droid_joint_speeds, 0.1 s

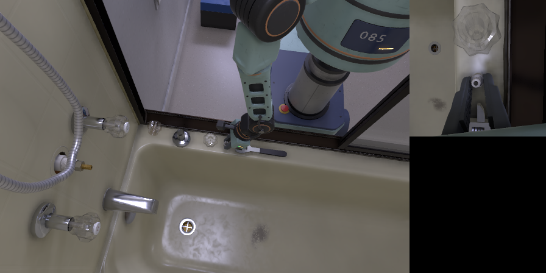R joints 51 104 10 86 -147 37 -6, 330 -327 390, 7 -40 -91, -98 -17 0, 16. Torso joints 141. Camera 730 -337 1373, -40 -6 -92, -15 99 0

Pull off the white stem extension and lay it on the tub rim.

[-0.01, 0.00, 0.00, 0.00, 0.00, 0.02, 0.00, 0.65, 0.000]
